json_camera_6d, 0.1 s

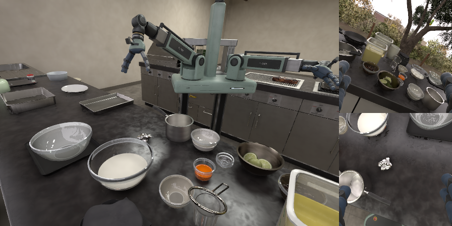R -174 -226 851, -7 100 -1, -91 -6 40, 126, tips 0 -75 146, 12 74 147, -12 74 147. L 697 -169 765, -68 36 -64, -67 -66 34, 126, tips 0 75 145, 12 -74 147, -12 -74 147. Camera 492, 3 -91 -42
{"right": {"position": [-0.174, -0.226, 0.851], "rotation": [-0.403, -0.040, -0.914, -0.913, -0.058, 0.405], "gripper": 0.126, "thumb": [0.000, -0.075, 0.146], "index": [0.012, 0.074, 0.147], "middle": [-0.012, 0.074, 0.147]}, "left": {"position": [0.697, -0.169, 0.765], "rotation": [0.302, -0.663, -0.685, -0.671, -0.659, 0.341], "gripper": 0.126, "thumb": [0.000, 0.075, 0.145], "index": [0.012, -0.074, 0.147], "middle": [-0.012, -0.074, 0.147]}}

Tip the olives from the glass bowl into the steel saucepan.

{"right": {"position": [-0.175, -0.202, 0.861], "rotation": [-0.403, -0.040, -0.914, -0.912, -0.058, 0.405], "gripper": 0.126, "thumb": [0.000, -0.075, 0.146], "index": [0.012, 0.074, 0.147], "middle": [-0.012, 0.074, 0.147]}, "left": {"position": [0.697, -0.145, 0.776], "rotation": [0.303, -0.662, -0.685, -0.671, -0.659, 0.341], "gripper": 0.126, "thumb": [0.000, 0.075, 0.145], "index": [0.012, -0.074, 0.147], "middle": [-0.012, -0.074, 0.147]}}
